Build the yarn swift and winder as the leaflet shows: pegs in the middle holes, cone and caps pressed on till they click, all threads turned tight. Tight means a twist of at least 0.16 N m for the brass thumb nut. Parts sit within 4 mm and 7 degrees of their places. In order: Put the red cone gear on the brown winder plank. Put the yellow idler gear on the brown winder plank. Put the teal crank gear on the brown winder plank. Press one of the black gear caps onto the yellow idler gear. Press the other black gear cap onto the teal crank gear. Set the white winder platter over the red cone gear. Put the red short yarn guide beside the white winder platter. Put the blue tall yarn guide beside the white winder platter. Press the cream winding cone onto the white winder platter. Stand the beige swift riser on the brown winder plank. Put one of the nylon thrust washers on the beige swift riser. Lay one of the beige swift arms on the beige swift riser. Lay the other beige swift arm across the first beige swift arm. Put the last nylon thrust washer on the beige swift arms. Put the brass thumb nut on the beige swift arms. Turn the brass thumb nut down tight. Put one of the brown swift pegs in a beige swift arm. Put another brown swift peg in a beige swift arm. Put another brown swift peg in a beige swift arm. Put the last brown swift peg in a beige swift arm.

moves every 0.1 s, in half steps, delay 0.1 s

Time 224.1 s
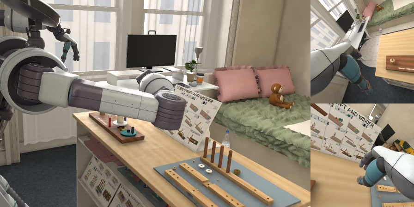C517 R528652651499600500597501523037t521529653i534586654m509587654e522598532 L378597755500600500463500407119t521514652i530370654m506370654e257541695

R576510415498528500500e494498434
R576510413498528500500e492500436
R576508413500528498500e491494442
R576508413500528498500
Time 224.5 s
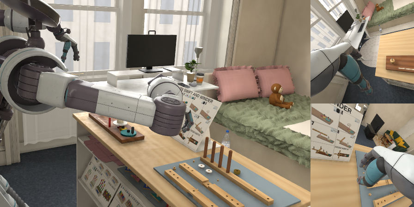C517 R544654633499600500600501503037t521529653i534586654m509587654e520597518 L378597755500600500463500407119t521514652i530370654m506370654e257541695

R576508415498528500500
R576510415498528500500e489498454
R576516415500528500500e489496456
R574522416500528498500e488500460
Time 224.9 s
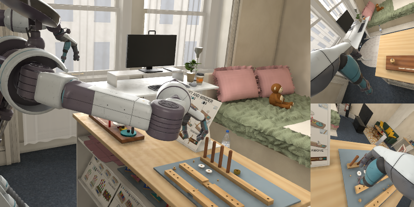C517 R560656615499600500598501482037t521529653i534586654m509587654e518597506 L378597755500600500463500407119t521514652i530370654m506370654e257541695

R569532422500526498500e489506468
R564546427498524500500e490512474
R550560441498520500500e491518482
R534564461500514498500e493522491
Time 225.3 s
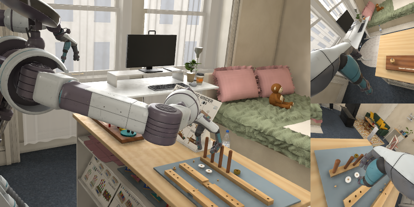C517 R575664598499600500593501464037t521529653i534586654m509587654e516598499 L378597755500600500463500407119t521514652i530370654m506370654e257541695

R519568481500506498500e496524501
R507566493e497524506
R500550500
R498534500
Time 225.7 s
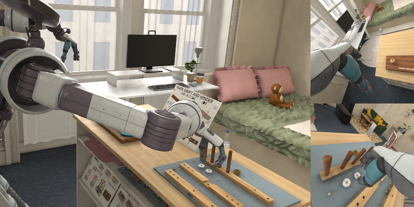C517 R578678595499600500592501460037t521529653i534586654m509587654e515603498 L378597755500600500463500407119t521514652i530370654m506370654e257540695

R500518500
hold
hold
hold
R500504500
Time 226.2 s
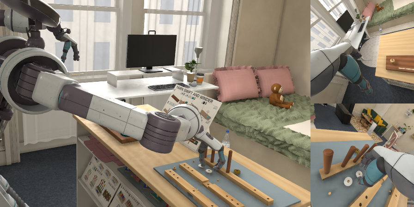C517 R578681595499600500592501461037t521529653i534586654m509587654e514605498 L378597755500600500463500407119t521514652i530370654m506370654e257540695

R498510500
R498518498
R498524498500502500500
R500528500
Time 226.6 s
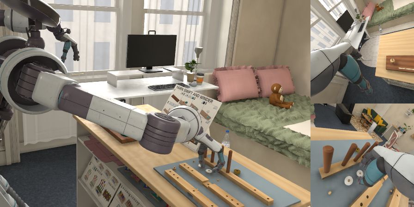C517 R578683595499600500592501461037t521529653i534586654m509587654e514606498 L378597755500600500463500407119t521514652i530370654m506370654e257540695

R500524502500500500500
R500514502
R500508500
Rt501500500
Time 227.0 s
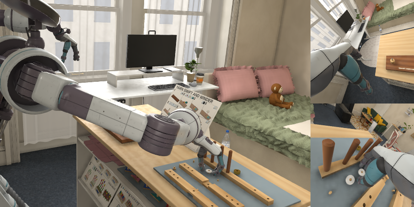C517 R578687594499600500592501460037t521529653i534586654m509587654e514607499 L377597755500600500463500407119t521514652i530370654m506370654e257540695

hold
Rt501502500m500498500
Rt501505500i500497500m500495500
hold
Ri500497500m500495500
Rt501505500i500497501m500495500
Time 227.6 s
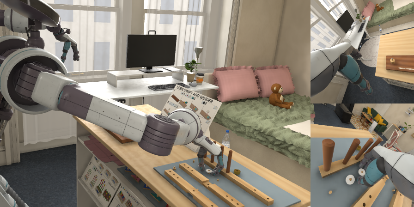C517 R578687595499600501592501460032t521530653i534584654m509583654e514608499 L377597755500600500463500407119t521514652i530370654m506370654e257540695

Rt501506500i500497501m500495500
Ri500496500m501500500
Rt501508500i500494500m500501500
Rt501509499i500493499
